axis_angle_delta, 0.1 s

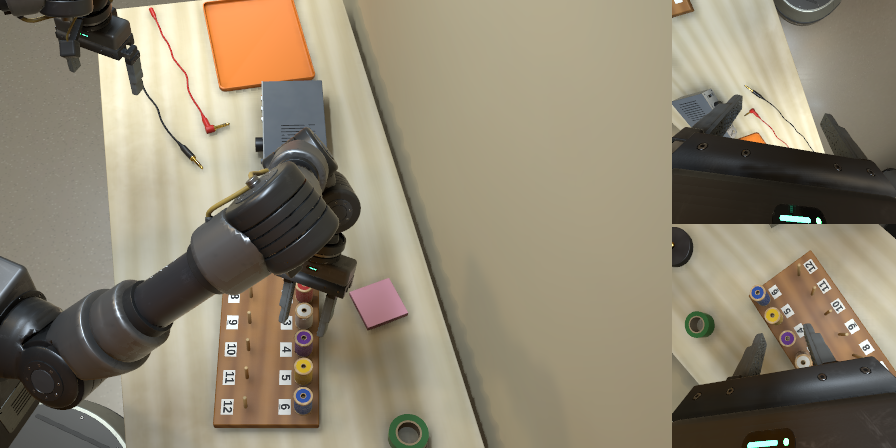R 319 -486 114, -49 -3 -87, -5 100 0, 53. L 526 -26 258, 0 0 -100, 0 100 0, 110. Camera -275 -755 1290, 54 21 -81, 40 -91 4

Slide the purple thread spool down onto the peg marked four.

right position: 0.0 0.0 1.8; rotation: -0.25 0.96 0.11 0.3
left position: 0.1 0.0 0.0
